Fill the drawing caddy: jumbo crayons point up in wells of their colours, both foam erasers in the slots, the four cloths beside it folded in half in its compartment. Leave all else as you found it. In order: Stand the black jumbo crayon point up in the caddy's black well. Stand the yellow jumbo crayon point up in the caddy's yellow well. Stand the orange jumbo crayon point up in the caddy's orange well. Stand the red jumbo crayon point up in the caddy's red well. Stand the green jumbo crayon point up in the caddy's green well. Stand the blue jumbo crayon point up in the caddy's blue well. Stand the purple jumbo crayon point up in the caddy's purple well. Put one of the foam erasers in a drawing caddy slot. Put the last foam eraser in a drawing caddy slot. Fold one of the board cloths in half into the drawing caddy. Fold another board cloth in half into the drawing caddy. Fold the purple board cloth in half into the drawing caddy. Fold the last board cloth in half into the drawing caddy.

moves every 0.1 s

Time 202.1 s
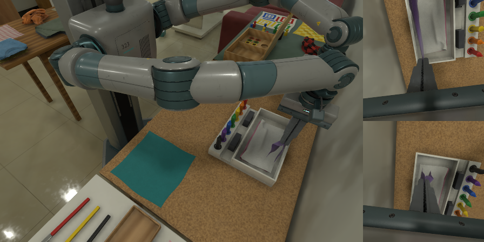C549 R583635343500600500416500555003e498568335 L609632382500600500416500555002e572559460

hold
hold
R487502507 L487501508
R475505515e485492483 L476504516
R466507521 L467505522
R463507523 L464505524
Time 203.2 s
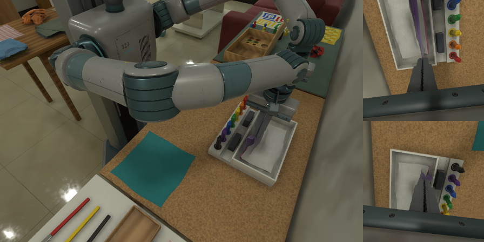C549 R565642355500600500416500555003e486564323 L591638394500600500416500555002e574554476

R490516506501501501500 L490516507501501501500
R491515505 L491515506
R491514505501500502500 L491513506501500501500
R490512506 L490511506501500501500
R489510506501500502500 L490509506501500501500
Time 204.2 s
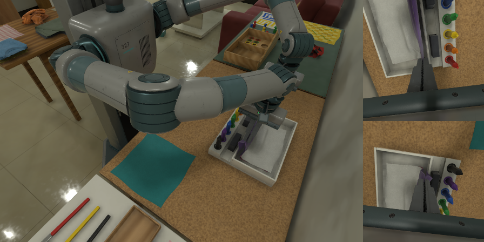C549 R561652357496600503416495555003e487569321 L588649396496600502417495555002e576559477

R510509492501500501500 L512510492
R512510491501500501500 L515511490501500501500
R514511489 L516513489501500501500
R515512489500500501500 L517514488501500501500
R515514489500500501500 L518515488
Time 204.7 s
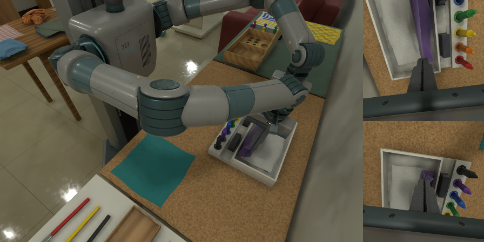C549 R567657353494600504417493555003e491575323 L595654392493600504417492555002e577565470

R515514489500500501500 L518516488501500500500
R514515490501500501500 L517517489501500501500
R514515490501500501500 L516518489
R513515490 L515518490501500501500
R513515491500500502500 L515517490
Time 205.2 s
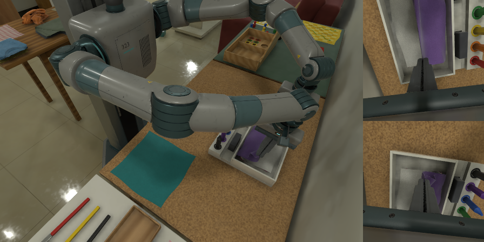C549 R574664349492600506417490554003e496582327 L602662387491599506417490555002e577573461

R512514491500500502500 L514517491501500501500
R511514492501500502500 L513516492501500501500
R509513493 L511515493501500501500
R507512494501500501500 L509513494501500501500
R505510495500500501500 L507512495
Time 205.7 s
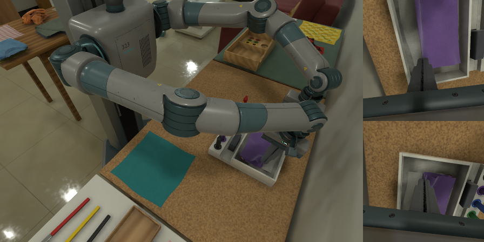C549 R579670345489599507417487554003e501589333 L607669384489599507417487555002e576581453

R504509496 L506511496501500500500
R503508498 L504509498
L502506499
hold
L500499500500500500500
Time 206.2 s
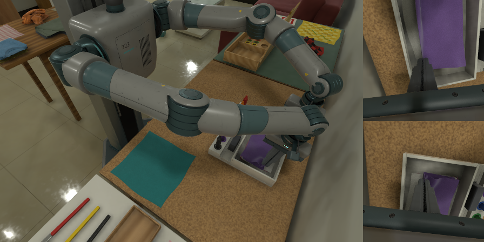C549 R580672345489599507417487554003e503592336 L609672382489599508417486555002e575585450

R498499500
L499499501
hold
R499499499500500501514 L499499501500500500515
R502498498500500501512 L500498501500500500513
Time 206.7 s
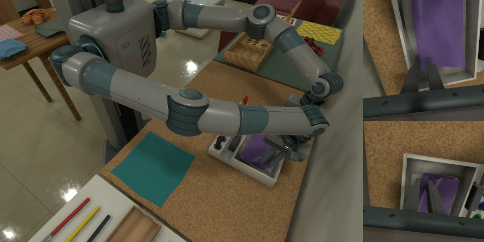C549 R581672344488599507417486554016e503592336 L609672383488599507417486555017e575585450

R503498498 L500497500
R502497499 L499497500
R500495499 L499495499
R499492500500500499500 L499492499
R500489499 L500488499
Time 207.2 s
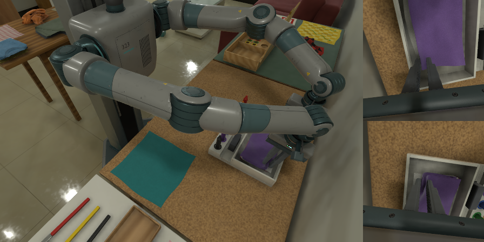C549 R582671344488599507417486554015e505592339 L610671382488599507417486555015e575585449

R500486499 L500485499
R501482499 L501481499
R502477498 L502478498
R502470498499500498500 L502471498499500498500
R502462498497500495500 L502463498497500495500
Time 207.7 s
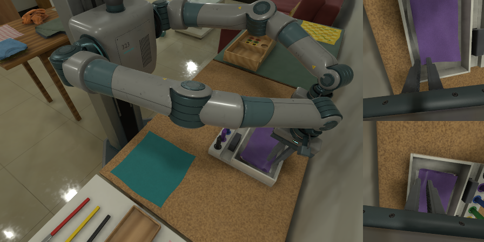C549 R583662343490599507417488554015e505588340 L611662381489599507417487555015e574581449

R501456499495500493500e489466489 L501455499495500492500e499466514
R501451499494500491500 L501451499494500491500
R500459499495500492500 L500459499495500492500
R499475499 L500475500
L500490500498500498500
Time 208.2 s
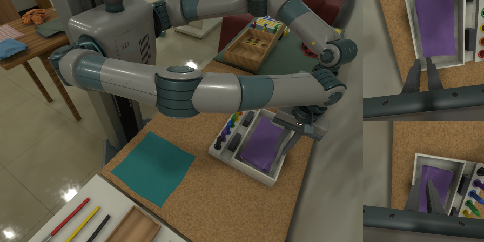C549 R584646342500600500416500555015e499574334 L612646381500600500417500555015e574567456

hold
hold
hold
hold
hold
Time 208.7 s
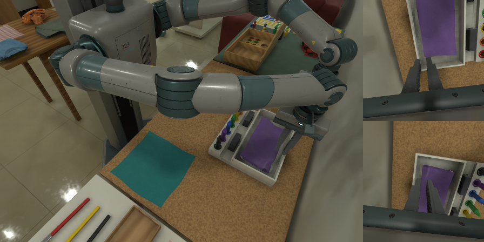C549 R584646342500600500416500555015e499574334 L612646381500600500417500555015e574567457

R490498497500505500500 L493498501500504500500
R480497492500509500500 L486497501500509500500
R467495487500515500500 L477495502500515500500
R458493484500519500500 L470493502500520500500
R453493482500522500500 L467493503500522500500
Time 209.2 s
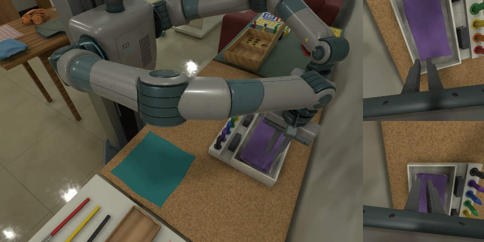C549 R574645338500600500428500569015e491570325 L605645381500600500428500569015e574564460

R451493481500523500500 L466493503500523500500
R450494480500524500500 L466493503500523500500
R451493480501524500500 L466493503500523500500
R451493481501523500500e460487474 L465494503501523500500
R453494482501523501503 L466494503501523500503
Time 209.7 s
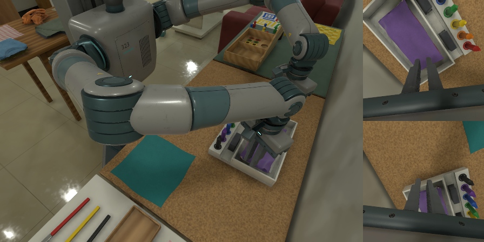C549 R553643329501600500456501590016e472563310 L590642382501600500455500590017e574560465

R455494485500523501500 L466494502500524501500
R457495487500524501504 L467495501500524501503
R461497490500523501500 L466497499500523501500
R463498491500523501504 L466498498500523500504
R465499493501523501500 L466499497500523500500
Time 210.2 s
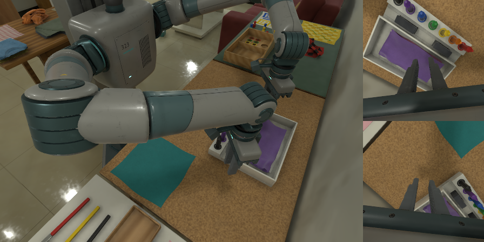C549 R536641323500600500489500599026e456558302 L576641381500600500489500599025e574558466

R466498493500524500504 L467499497500523500504
R467499494500524500500 L466499497500523501500
R467499494500523500504e474493493 L466499498500524501504
R468499495500523500500 L466499498500524501500
R467499495500523501504 L467499497500523500504e496498489
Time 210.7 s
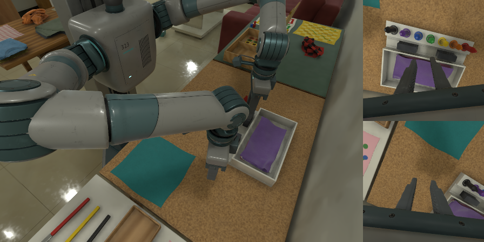C549 R522641320501600500523500597038e443555298 L562641380500600500524500597037e573558464

R467499495500523501500 L466500497500523500500
R467499494500523501504 L466499497500523500504
R467499494500523500500 L467499497500523500500
R467499495500523500503 L467499497500523500504
R468499496500523500500e471507492 L467500498500523501500
